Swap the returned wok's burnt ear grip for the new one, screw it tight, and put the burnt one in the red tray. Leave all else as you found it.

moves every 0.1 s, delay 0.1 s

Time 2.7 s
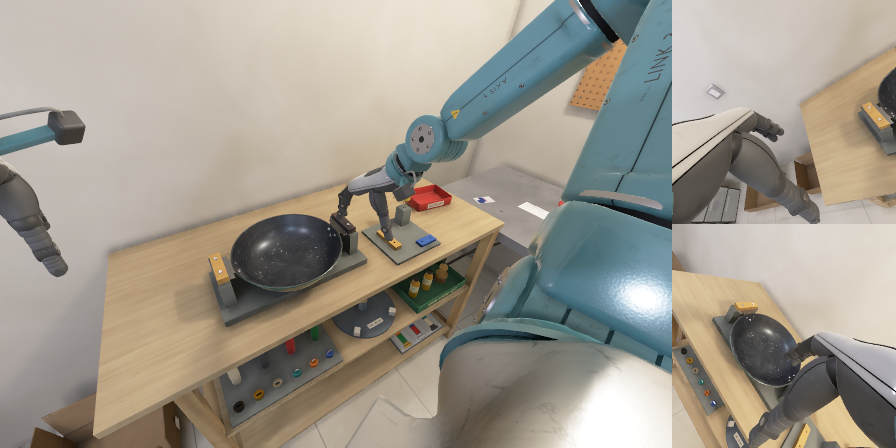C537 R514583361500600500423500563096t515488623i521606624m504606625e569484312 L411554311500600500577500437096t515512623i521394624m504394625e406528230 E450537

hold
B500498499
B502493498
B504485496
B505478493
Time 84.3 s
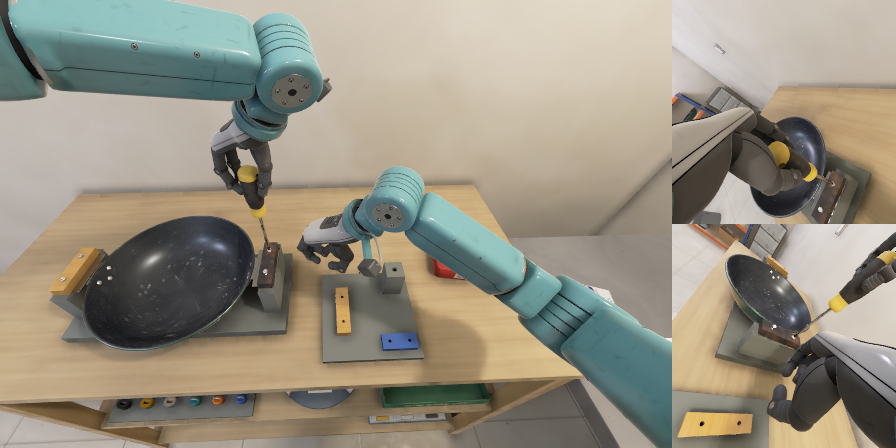C546 R495608327500600500410500543006t517532606i518563608m506543575e577585290 L464570340501600500593499463023t515474624i524436626m506437625e429509293 E497546

L500498499500462500500t503477493
L501495500500489500500
L500494500500520500500
L500496500500545500500e478480490
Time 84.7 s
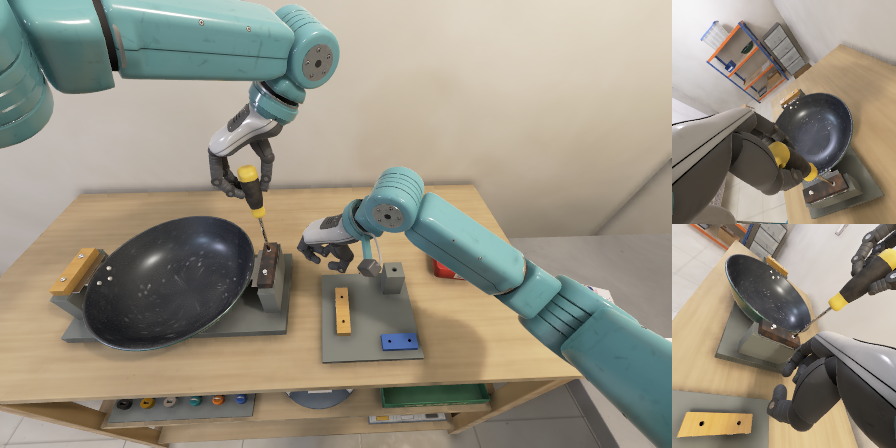C546 R495608327500600500410500543006t517532606i518563608m506543575e577585289 L464569339500600500597500525023t515474624i524436626m506437625e440510294 E497546

L500498500500557500500e465482488
L500499500500559500500
L500499501500560500500
L501500500500560500500e451498484
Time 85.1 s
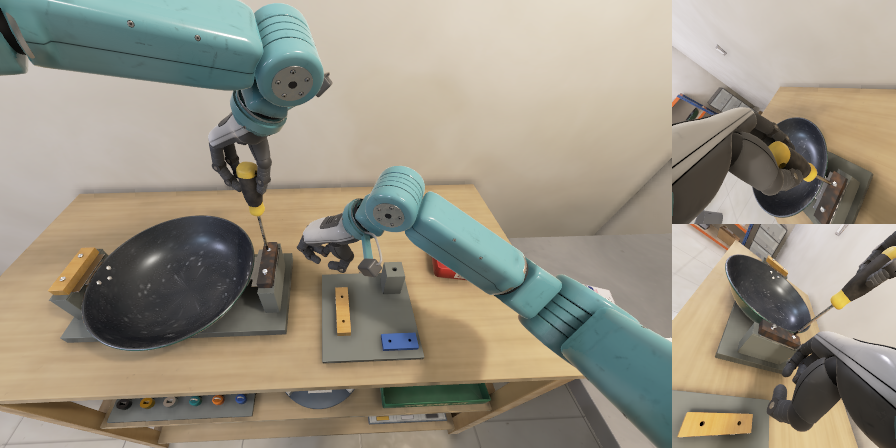C546 R495607327500600500410500543006t517532606i518563608m506543575e577585290 L464568339500600500589500454023t515474624i524436626m506437625e427503290 E497546

L501500499500560500500
L501500499500559500500t504478493m500509496
L500500500499558500500e453517481
L500501500499556500500
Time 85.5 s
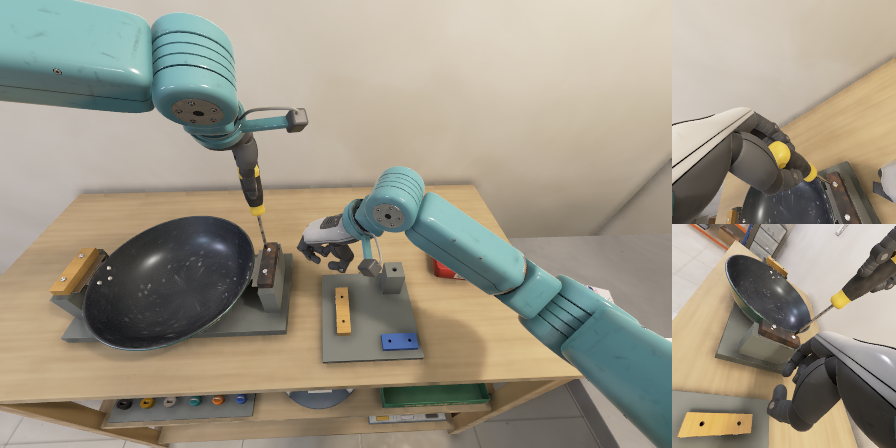C546 R495608327500600500410500543006t517532606i518563608m506543575e577585290 L465568339499600500521500402023t515474624i524436626m506437625e405505283 E497546

L501500500500552499500
L500500500500548499500
L499500500500545500500
L500500500500545500500e493533507
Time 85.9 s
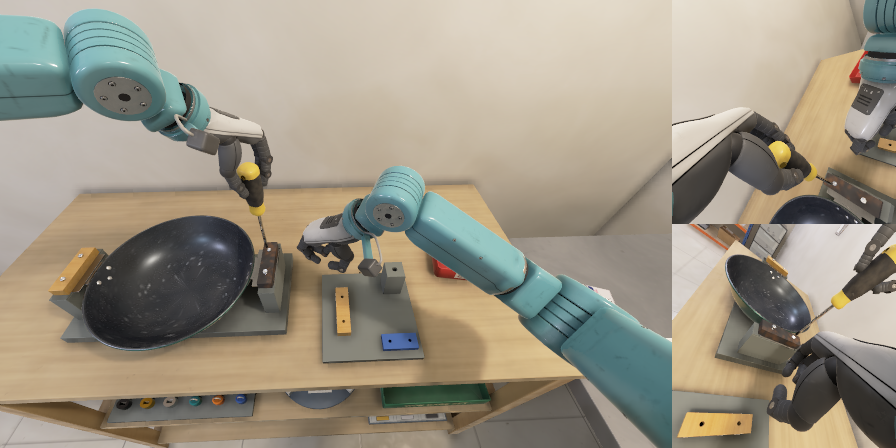C546 R495607327500600500410500543006t517532606i518563608m506543575e578585290 L465568339499600500448500415023t516474624i524436626m506437625e392514277 E497546

L501500500500547500500e502543515
L499501500499550500500e512543520
L499501499499554500500
L500500499500548500500t502477493
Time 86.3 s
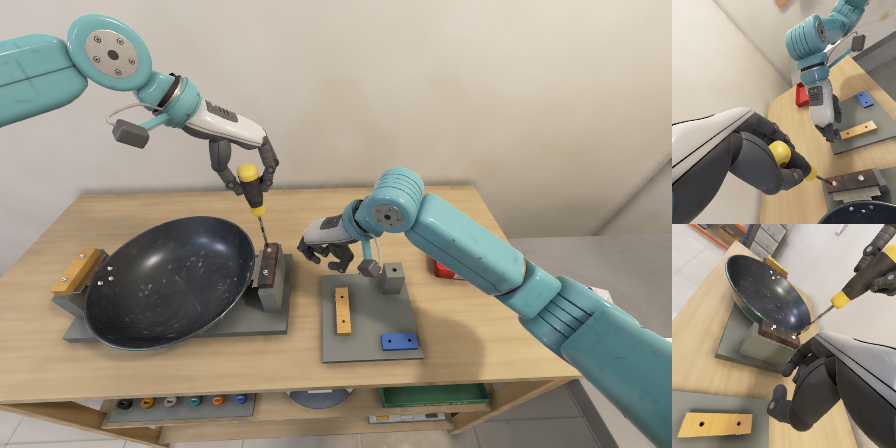C546 R495608327500600500410500543006t517532606i518563608m506543575e578585290 L465569339499600500406499466023t516474624i524436626m506437625e393530283 E497546

L501499499501528500500
L500499499501510500500
hold
L500500501
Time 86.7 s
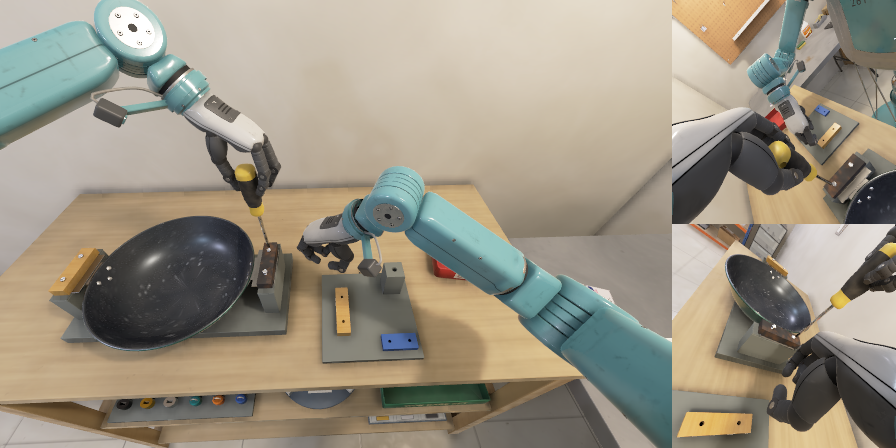C546 R495608327500600500410500543006t517532606i518563608m506543575e577585290 L464568339500600500401500511023t516474624i524436626m506437625e400534288 E497546

hold
hold
L500500498
L499500497
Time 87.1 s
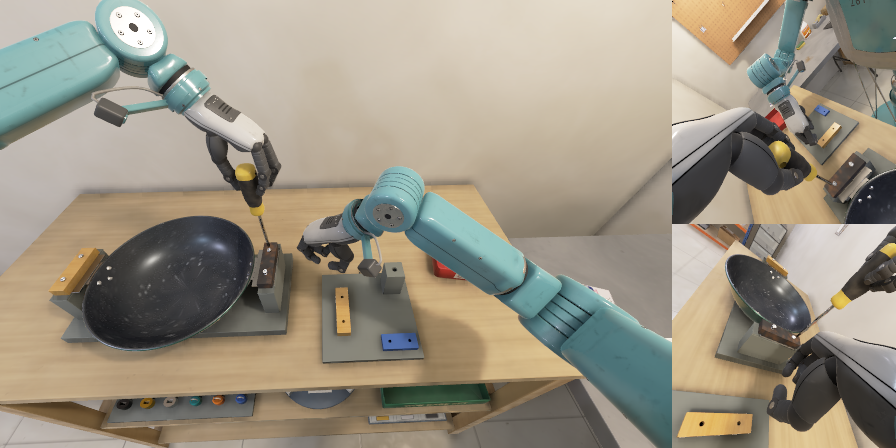C546 R495608327500600500410500543006t517532606i518563608m506543575e577585290 L465568339500600501401500511023t516474624i524436626m506437625e400534288 E497546

L499503498500499500500
L500507499500497500500
L501507500500480500500
L501503501500459501500e476491482
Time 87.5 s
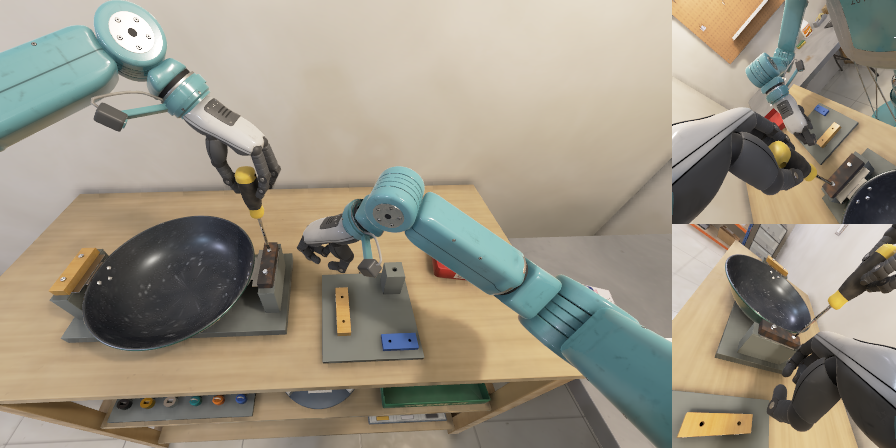C546 R495608327500600500410500543006t517532606i518563608m506543575e577585290 L465570338500600501400500509023t516474624i524436626m506437625e399534288 E497546

L501503501500450500500e476480479
L501502501500450499500
L501502501500452499500
L500502502500453500500
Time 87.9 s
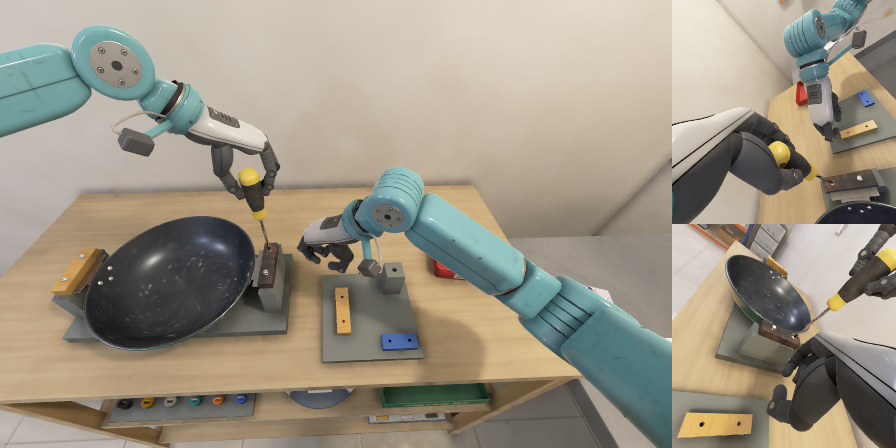C546 R495608327500600500410500543006t517532606i518563608m506543575e577585290 L465570339499600501414500448023t516474624i524436626m506437625e391529281 E497546

L500502503500453500500e508478501
L500502502500450500500
L499502502500446500500e527479514
L499502502500442500500
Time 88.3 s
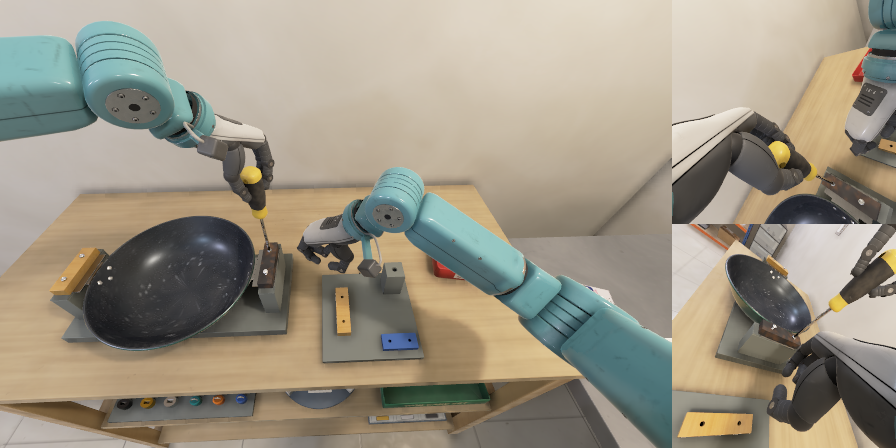C546 R495608327500600500410500543006t517532606i518563608m506543575e577585290 L465570339500600500467499406023t516474624i524436626m506437625e393520280 E497546

L498502502500439501500e545483522
L498502501500438501500
L498502500500438501500e552492520
L498502499500439501500e556486514
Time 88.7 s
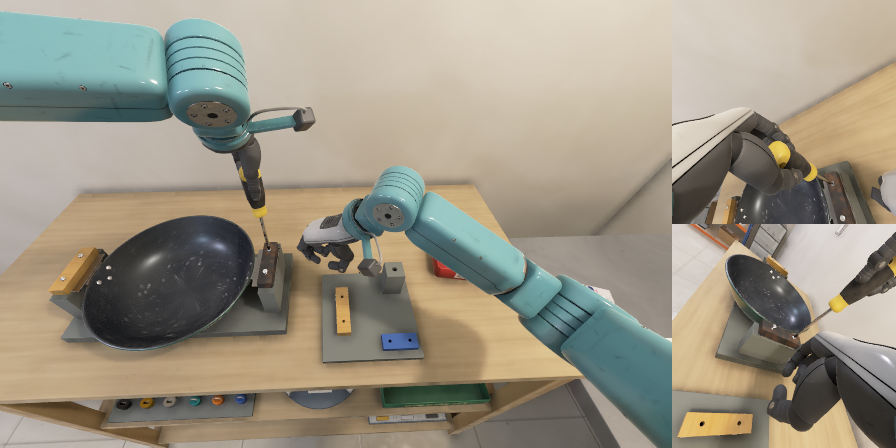C546 R495607327500600500410500543006t517532606i518563608m506543575e577585290 L465570340500600499539499408023t516474624i524436626m506437625e410513289 E497546

L498502499500438501500e555486509
L499502498500438501500e553494508
L500502498499438501500e547504507
L500500498499451501500e537504504
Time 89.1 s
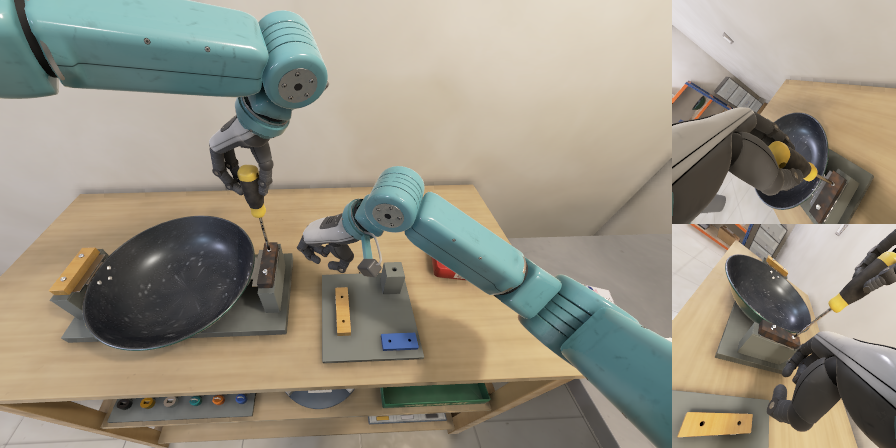C546 R495608327500600500410500543006t517532606i518563608m506543575e577585290 L464570340501600500599499483023t516474624i524436626m506437625e431509294 E497546

L500496499
L500494500500507500500
L500495501500535500500e483482491
L500498501500553500500
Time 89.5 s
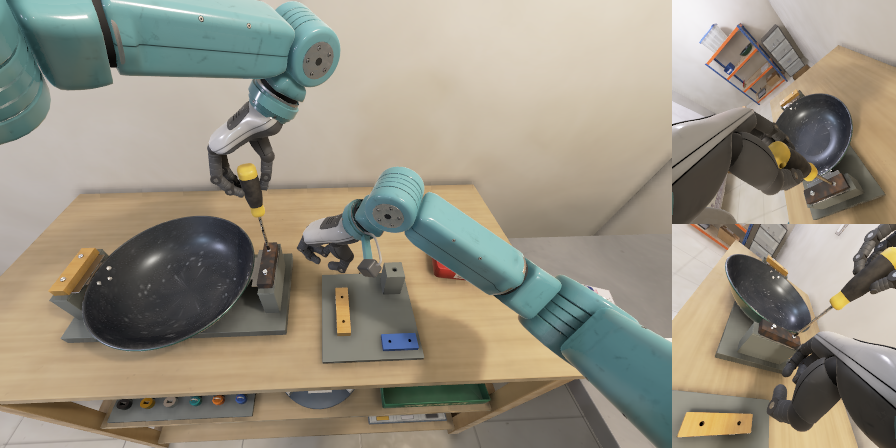C546 R495608327500600500410500543006t517532606i518563608m506543575e577585289 L464569339500600499597500524023t516474624i524436626m506437625e439508294 E497546

L500499501500559500500
L501500501500560500500
L501500500500560500500
L502500499500560500500
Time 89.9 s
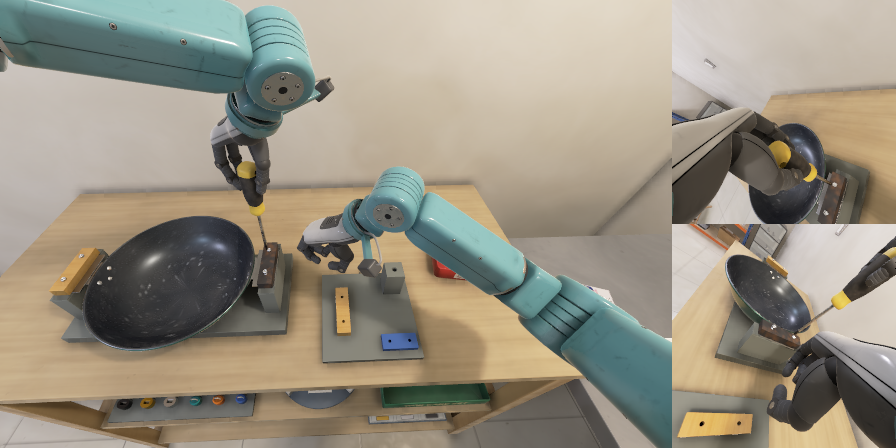C546 R495608327500600500410500543006t517532606i518563608m506543575e577585290 L464568340500600499582500442023t516474624i524436626m506437625e425502289 E497546

L501499499500560499500e447509481
L501500499500559499500
L501500499500557500500
L500500500500554500500e466521486
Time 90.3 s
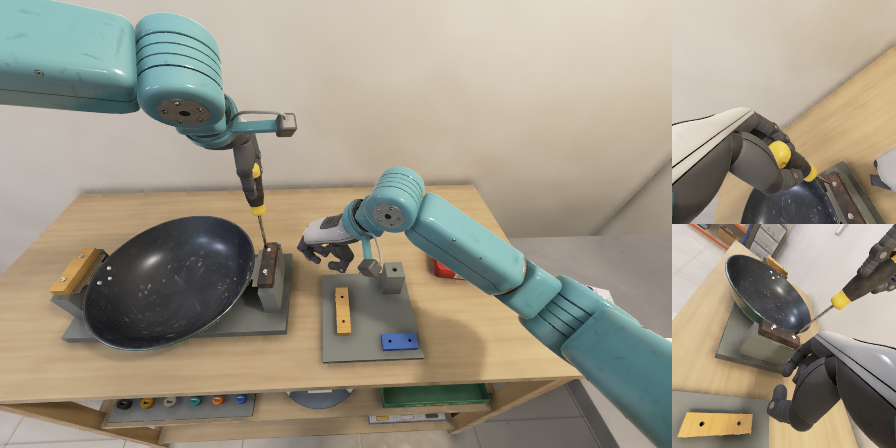C546 R495608327500600500410500543006t517532606i518563608m506543575e578585290 L465568340499600500508500400023t516474624i524436626m506437625e403505281 E497546

L500500500499549499500
L500500500499545499500
L500500500500545500500e490530504
Re500501500 L500500500500547500500e497543512
